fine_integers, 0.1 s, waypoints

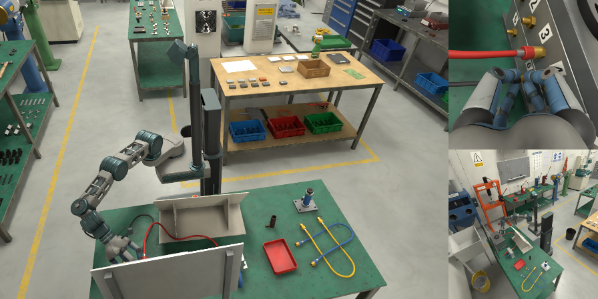R 283 688 68, -56 53 -64, 75 65 -11, 14, tips 0 -19 160, 15 0 157, 0 14 156, -25 0 161. Base. Camera 101 1363 1271, -19 -73 -66, -97 22 4
28275,68824,6791,-9984,-20542,-3304,1410,0,-1917,15973,1474,0,15656,0,1393,15639,-2470,0,16057,0,0,0

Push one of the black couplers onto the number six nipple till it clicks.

27977,69071,6464,-9987,-20517,-3330,89,0,-1146,15663,1382,0,15670,0,1405,15636,-1369,0,15685,-5,1,-3
